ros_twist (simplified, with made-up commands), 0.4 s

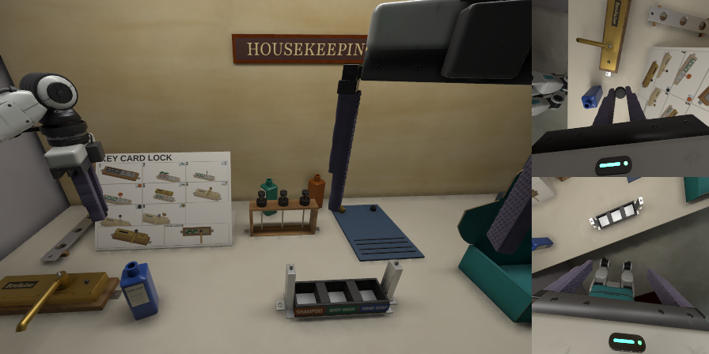R 373 -10 392, 0 0 -100, 0 -100 0, 128. L 372 567 218, 0 0 -100, 66 75 0, 25. Base. Camera 152 40 522, 81 38 -45, 43 -90 0

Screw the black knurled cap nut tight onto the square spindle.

right_twist: {linear: {x: -0.001, y: -0.002, z: 0.001}, angular: {x: 0.00, y: 0.00, z: 0.00}}
right_gripper: {position: 0.128}
left_twist: {linear: {x: 0.003, y: -0.002, z: 0.000}, angular: {x: 0.00, y: 0.00, z: 0.00}}
left_gripper: {position: 0.019}
cmd_vel: {linear: {x: -0.061, y: -0.003}, angular: {z: 0.231}}
